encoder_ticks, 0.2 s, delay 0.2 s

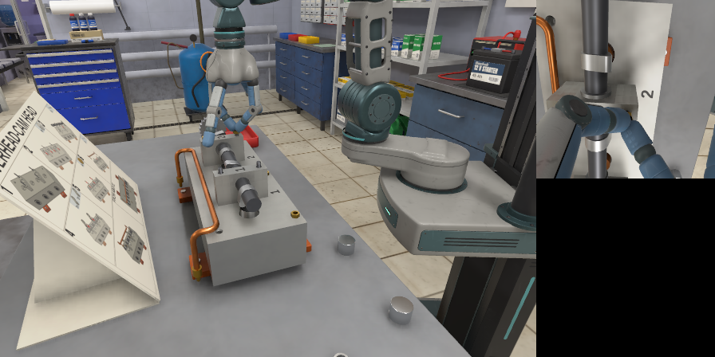R joints 23 -44 0 101 -1 80 -138, 514 55 180, 0 0 -100, -94 34 0, 0, tips 0 -8 153, 113 0 147, 0 8 154, -109 0 150. Torso joints 544. Base. Camera 386 738 413, 8 -88 -47, -100 -8 -3
2304,1552,2044,3193,2035,2953,476,0,0,-8,153,113,0,147,0,8,154,-109,0,150,544,0,0,2048

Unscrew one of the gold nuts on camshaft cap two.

2243,1632,2016,3212,2050,2960,944,20,0,-20,158,124,0,138,0,20,158,-124,0,138,544,0,0,2048
